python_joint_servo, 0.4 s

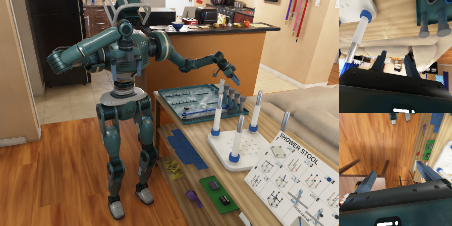R joints 104 43 -68 109 -69 115 -107, 377 -178 478, 0 0 -100, 0 100 0, 110. L joints -20 50 40 115 31 -81 36, 376 609 286, 50 49 -71, -70 72 0, 49. Torso joints 494. Base. Camera 1397 -696 909, -70 53 -48, 58 81 4
right.servo_j([1.808, 0.759, -1.192, 1.910, -1.196, 2.008, -1.872])
right.gripper.move(0.110)
left.servo_j([-0.343, 0.876, 0.707, 2.014, 0.547, -1.420, 0.634])
left.gripper.move(0.049)
torso.move(0.494)
base.move(0.000, 0.000, 0.000)

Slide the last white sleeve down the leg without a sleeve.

right.servo_j([1.808, 0.758, -1.192, 1.910, -1.197, 2.009, -1.873])
left.servo_j([-0.524, 0.697, 1.101, 2.066, 0.688, -1.432, 0.357])
